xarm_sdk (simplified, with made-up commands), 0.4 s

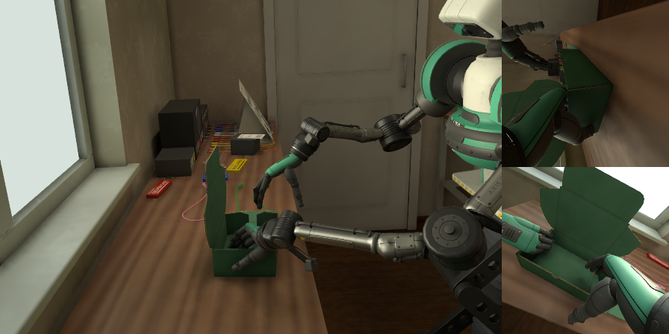R 515 -170 877, 0 25 -97, 100 -3 -1, 95, tips 15 -8 124, 21 102 125, 4 103 125, -12 103 122, -28 101 104. L 629 3 795, 73 -14 -67, 17 98 -1, 12, tips 15 -29 124, 21 -57 126, 4 -57 125, -12 -61 121, -28 -61 109. Base. Camera 572 1081 1371, 1 -96 -30, -100 0 -5
right.set_servo_cartesian([514.9, -169.6, 876.6, -179.4, -14.6, 87.9])
right.set_gripper_position(845)
right.move_thumb(15.0, -8.3, 124.1)
right.move_index(20.8, 101.7, 125.0)
right.move_middle(4.2, 102.5, 125.1)
right.move_ring(-12.4, 102.9, 122.1)
right.move_little(-28.0, 101.1, 104.1)
left.set_servo_cartesian([628.8, 2.7, 795.4, -179.1, 47.6, 170.6])
left.set_gripper_position(108)
left.move_thumb(15.3, -29.5, 124.1)
left.move_index(21.2, -56.5, 125.9)
left.move_middle(3.7, -56.9, 125.4)
left.move_ring(-12.4, -60.9, 121.2)
left.move_little(-27.5, -61.2, 109.5)
base.move(0.0, 0.0, 0.0)

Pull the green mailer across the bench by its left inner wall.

right.set_servo_cartesian([514.9, -169.5, 876.6, -179.4, -14.6, 87.9])
right.set_gripper_position(843)
right.move_thumb(14.9, -8.7, 123.7)
right.move_index(20.9, 101.8, 125.0)
right.move_middle(4.2, 102.8, 125.1)
right.move_ring(-12.5, 102.9, 122.2)
right.move_little(-28.2, 101.4, 104.2)
left.set_servo_cartesian([628.8, 2.8, 795.3, -179.1, 47.6, 170.6])
left.set_gripper_position(0)
left.move_thumb(16.2, -39.9, 121.8)
left.move_index(20.3, -48.0, 124.1)
left.move_middle(3.9, -51.9, 124.5)
left.move_ring(-12.4, -50.4, 121.3)
left.move_little(-27.7, -50.3, 109.5)
